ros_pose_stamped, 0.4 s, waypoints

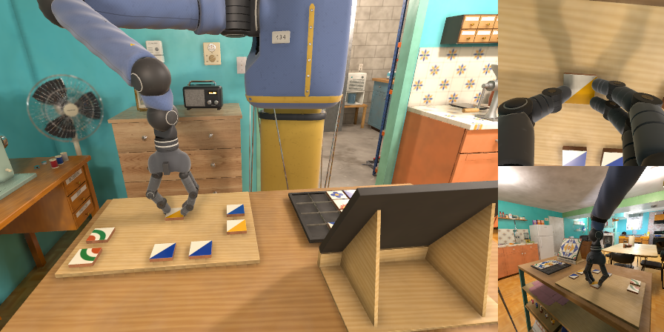R 609 -323 892, 1 0 -100, -25 97 0, 29, tips 0 -26 176, 15 25 178, -15 25 178. Camera 1231 0 1296, -91 -15 -39, -16 99 -2
pose: {position: {x: 0.6088, y: -0.3226, z: 0.8919}, orientation: {x: -0.125, y: 0.992, z: 0.000, w: 0.004}}
gripper: {position: 0.0287}
thumb: {thumb_x: 0.0000, thumb_y: -0.0259, thumb_z: 0.1762}
index: {index_x: 0.0152, index_y: 0.0254, index_z: 0.1777}
middle: {middle_x: -0.0152, middle_y: 0.0251, middle_z: 0.1779}

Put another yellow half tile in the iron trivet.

pose: {position: {x: 0.6090, y: -0.3217, z: 0.8984}, orientation: {x: -0.125, y: 0.992, z: 0.000, w: 0.004}}
gripper: {position: 0.0137}
thumb: {thumb_x: 0.0000, thumb_y: -0.0110, thumb_z: 0.1711}
index: {index_x: 0.0152, index_y: 0.0133, index_z: 0.1746}
middle: {middle_x: -0.0152, middle_y: 0.0130, middle_z: 0.1748}
